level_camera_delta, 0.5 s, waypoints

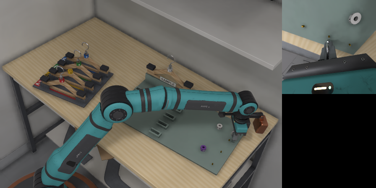R 471 1330 1105, 0 100 0, 0 0 100, 4. Camera 1376, 2 69 72, 100 -3 0

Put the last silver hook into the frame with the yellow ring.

R500477500500497500497
